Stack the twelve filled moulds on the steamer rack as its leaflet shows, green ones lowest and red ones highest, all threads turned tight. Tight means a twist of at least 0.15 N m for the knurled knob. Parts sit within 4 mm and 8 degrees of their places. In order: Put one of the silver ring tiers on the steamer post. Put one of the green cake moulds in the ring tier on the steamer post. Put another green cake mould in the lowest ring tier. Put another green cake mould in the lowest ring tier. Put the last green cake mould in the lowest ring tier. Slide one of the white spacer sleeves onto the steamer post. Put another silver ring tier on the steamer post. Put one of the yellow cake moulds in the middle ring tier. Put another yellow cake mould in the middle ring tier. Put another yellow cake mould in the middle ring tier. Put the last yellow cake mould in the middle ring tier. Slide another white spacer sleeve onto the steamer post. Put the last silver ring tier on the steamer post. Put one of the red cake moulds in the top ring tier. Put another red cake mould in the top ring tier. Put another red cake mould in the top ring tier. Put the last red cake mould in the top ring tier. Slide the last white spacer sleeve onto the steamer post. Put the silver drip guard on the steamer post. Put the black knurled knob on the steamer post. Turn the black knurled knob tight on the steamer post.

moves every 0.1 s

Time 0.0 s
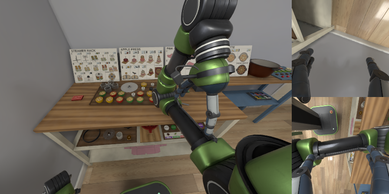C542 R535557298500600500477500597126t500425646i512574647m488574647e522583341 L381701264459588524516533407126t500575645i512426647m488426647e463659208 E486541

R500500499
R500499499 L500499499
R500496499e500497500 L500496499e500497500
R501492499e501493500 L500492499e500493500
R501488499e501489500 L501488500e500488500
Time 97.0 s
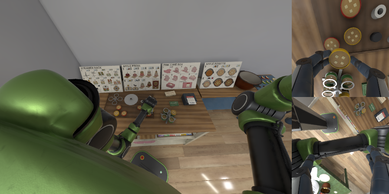C555 R574553252500600500555500583126t500425646i512574647m488574647e597578291 L516708362500600500529500596043t500530645i512470647m488470647e462659274 E533554

L575498502500516499500
L572498502500515499500
L567498502500513499500
L553498501500510499500
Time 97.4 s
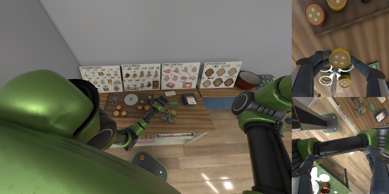C555 R574553252500600500555500583126t500425646i512574647m488574647e597578291 L540707363500600500545500589043t500530645i512470647m488470647e473657284 E533554

L538499500500507499500
L521499500
hold
hold
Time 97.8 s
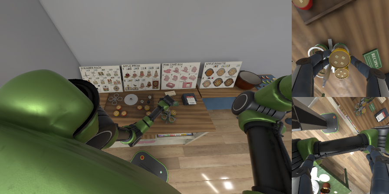C555 R574553252500600500555500583126t500425646i512574647m488574647e597578291 L550708363500600500551500586043t500530645i512470647m488470647e478655288 E533554

hold
hold
L500499499
L500502499
L499509500
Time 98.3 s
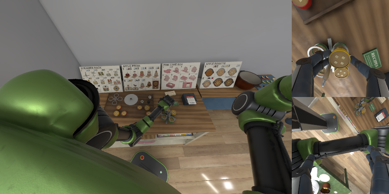C555 R574553252500600500555500583126t500425646i512574647m488574647e597578291 L550708363500600500551500586043t500530645i512470647m488470647e478655288 E533554

L499515500
L499518500
L499515500t500493499i500505499m500506499
Lt500501500i500501500m500501500
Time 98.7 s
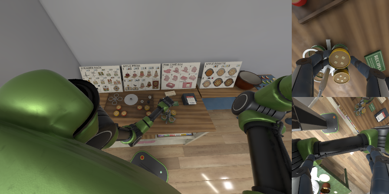C555 R574553252500600500555500583126t500425646i512574647m488574647e597578291 L550713363500600500551500586043t500530645i512470647m488469647e478655288 E533554

Lt500502500i500498500m500499500
Lt500502500i500497500m500497500
Lt500502500i500496500m500497500
hold
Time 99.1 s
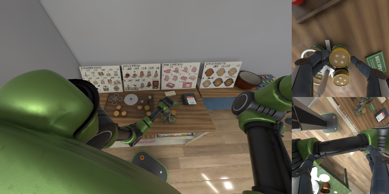C555 R574553252500600500555500583126t500425646i512574647m488574647e597578291 L550714363500600500551500586049t500533645i512467647m488467647e478655288 E533554

hold
Lt500501500m500499500
Lt500502500
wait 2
L500492499
L497485499
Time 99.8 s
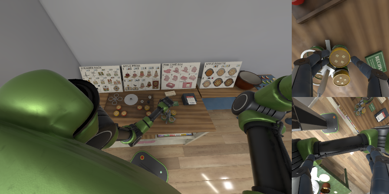C555 R574553252500600500555500583126t500425646i512574647m488574647e597578291 L550713363500600500551500586053t500535645i512465647m488466647e478655288 E533554

L485477498500497500500
L469474498500494501500t500502500i500499500m500498500
L451480497500490501500
L438489496500487500500
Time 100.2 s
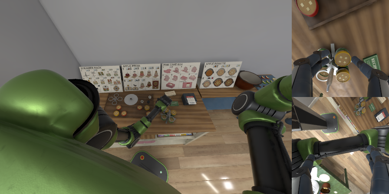C555 R574553252500600500555500583126t500425646i512574647m488574647e597578291 L542706363500600500546500589055t500537645i512465647m488465647e474657285 E533554

L430497495500485500500i500499500
L428500495500484500500
L427502495500483501500
L427502496500482501500
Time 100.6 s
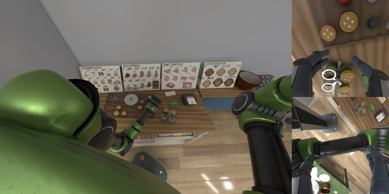C555 R574553252500600500555500583126t500425646i512574647m488574647e598578291 L520706362501600500530500595056t500537645i512464647m488464647e463659276 E533554

L428502496500480501500
L428502495500479501500
L428502495500478501500
L427502495500478501500
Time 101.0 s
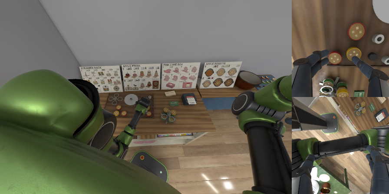C555 R574553252500600500555500583126t500425646i512574647m488574647e597578291 L496707361500600500507500600056t500537645i512464647m488464647e457659266 E533554

L427501496500477501500
L428502496500476501500
L429502496500476501500
L430502496500476501500
